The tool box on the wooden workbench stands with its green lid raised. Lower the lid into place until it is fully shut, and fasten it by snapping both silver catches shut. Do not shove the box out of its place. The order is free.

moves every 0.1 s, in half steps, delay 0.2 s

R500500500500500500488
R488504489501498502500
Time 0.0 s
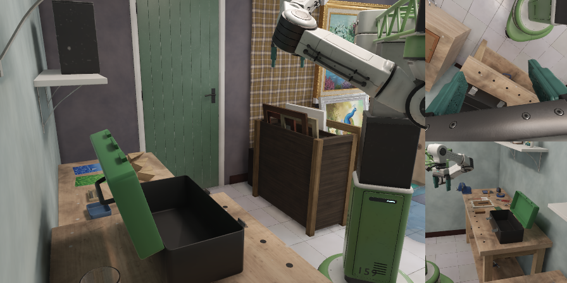C516 R570513549500600500594500467094e555486471

R469512474501494502500
R440522450501490504500
R418530432503488508500
R407534418505486509500
R404536415503484508500
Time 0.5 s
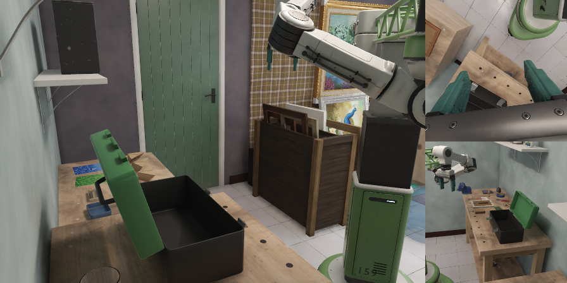C516 R556518538496600502596505474082e549488459

R403536416503484508500e468532405
R404534418503486508500e473536409
R403532416505486509500
R403532416503484510500
R403532416502484509500e505500409
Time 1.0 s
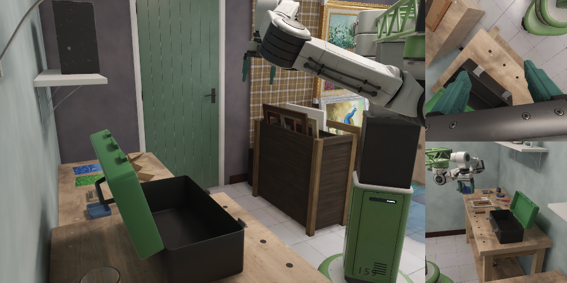C516 R534526518489599505598512486082e541496434

R404530418503484508500e510498416
R403528416505484509500e506514424
R403530416505484509500
R403528416503484510500
R403526416503484510500
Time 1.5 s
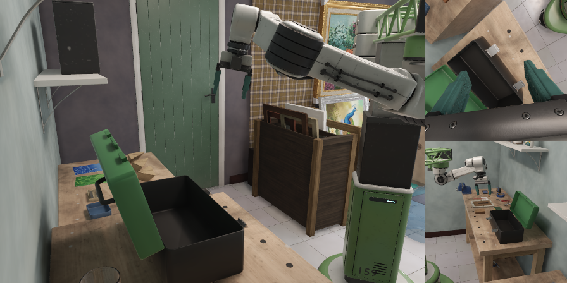C516 R505535493480598506598520503082e542500412

R403526416505486509500
R403524416503486508500
R403524416502484509500
R404524418503484510500e502530473
R404522418505484509500
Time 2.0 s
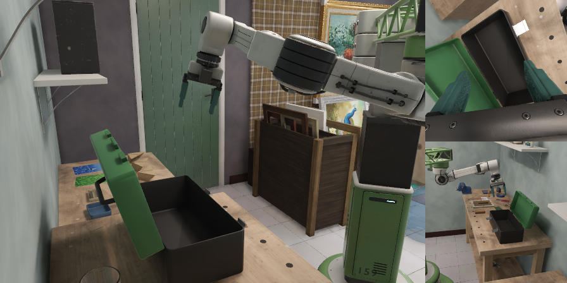C516 R482541474472596505595526516082e544506400

R403522416505484509500
R403520416503484510500
R403520416503486510500
R404518418503486510500
R403518419505484509500
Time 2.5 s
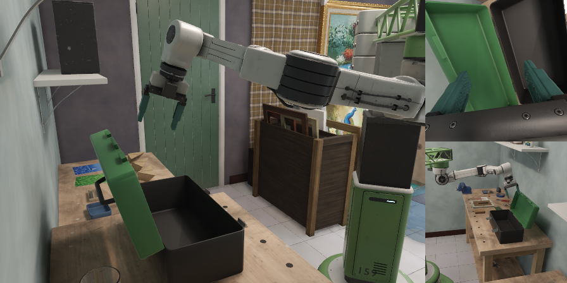C516 R457547451464593505590533530082e544513397

R416514429505486509500
R434510445503490508500
R460504468501494504500
hold
R497500502
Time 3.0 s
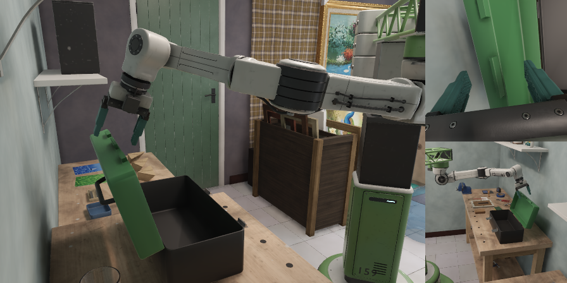C516 R437551434459591503584537540082e541516403

hold
hold
R501498502
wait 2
R501496502
hold
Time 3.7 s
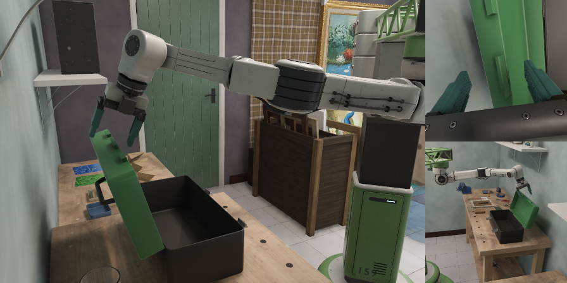C516 R437551434458591503584537540082e541516404

R501498502
hold
hold
R491534495
R480566491
R478580489
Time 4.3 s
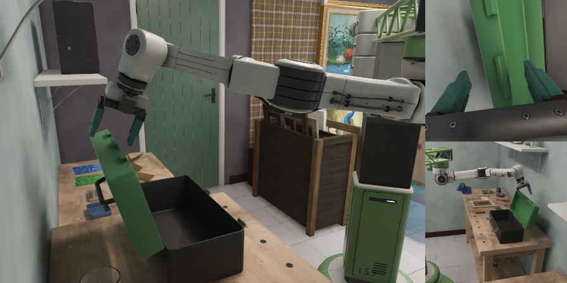C516 R436555434459591503584537540082e540517404

R488564494
R509530505502500499500
R530494515502500496500
R554466526503500495500e511492463
R570460534505500491500e518486455
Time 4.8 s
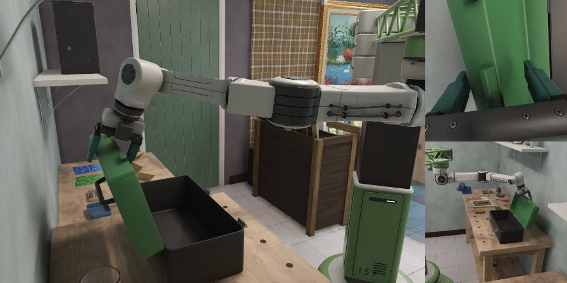C516 R436565434460591504584536540082e540523402

R580460539504500489500e516482462
R580466539503500488500
R580480539503500488500
R577488536503498488500
R569508532498498488500
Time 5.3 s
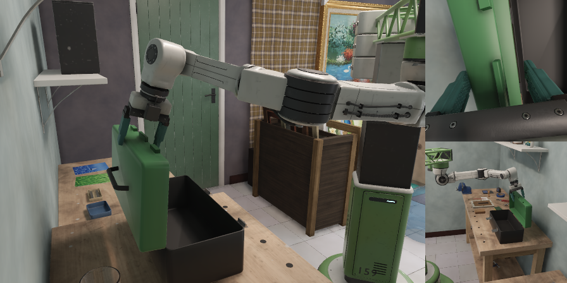C516 R456556443468594506587527542082e545519393

R564524529494498492500
R560536527488498502500
R558540525484498512500
R558546525479498522500
R558550525475496530500
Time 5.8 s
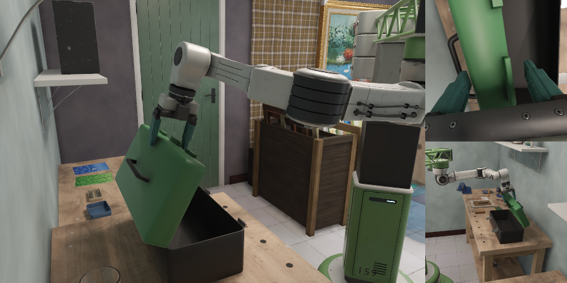C516 R473562451468595499586529541082e547520388

R554556523473496534500e497522500
R550562521475496533500
R546564520476494531500
R541562516479494532500
R532556515481496531500e480506542
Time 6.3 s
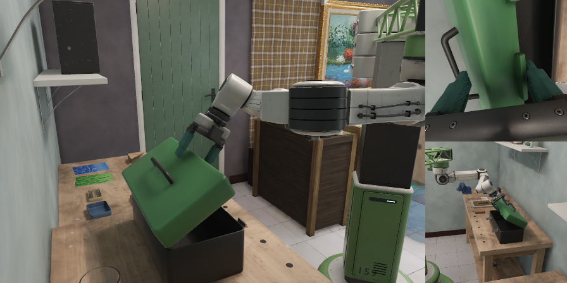C516 R488579457441577475570564534082e546525389

R528552513484498528500e479480550
R520544509486498524500e479478547
R515540506489498519500e483500539
R508536504491500515500
R507532502494500512500
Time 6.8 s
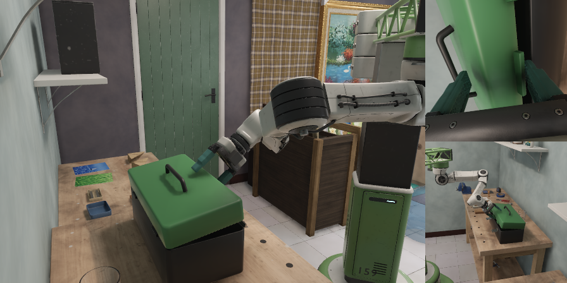C516 R493591460427560466554580526082e541525400

R504518502
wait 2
R500500500
hold
R499500498
R499502498
hold
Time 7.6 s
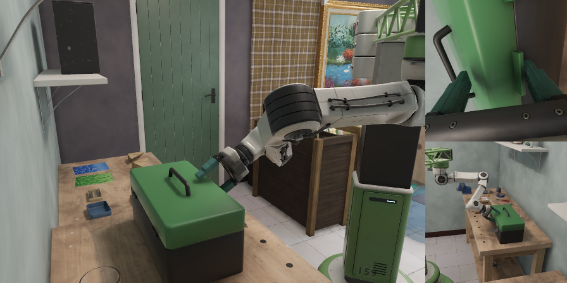C516 R494595460424555464549584524082e540529403

hold
hold
R512500516498500504500e491490525
R526504533496500508500e484480556
R536510555494500512500e479474599
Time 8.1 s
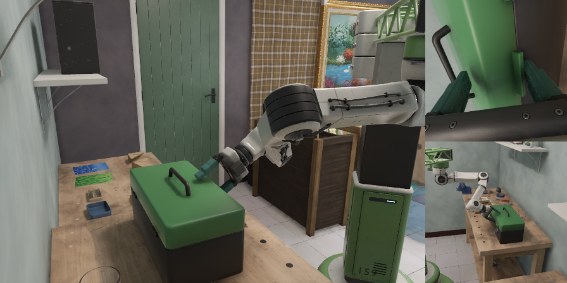C516 R496596462423553464548585523082e539528405

R538518570491500515500e480478629
R525532583491500517500e485512632
R504538586492500516500
R484542576494498512500
R468536566495500509500
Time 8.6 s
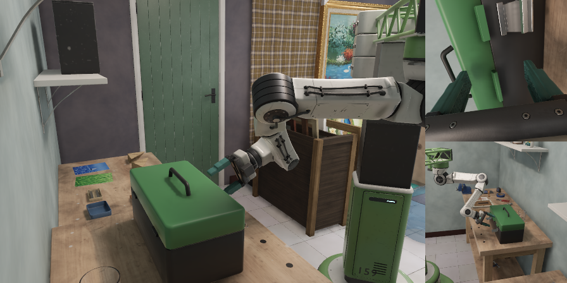C516 R501602479417541461537591518082e535529434

R459520548
R457504529
R472478512500500500500
R491456505502500499500
R497446500505500491500
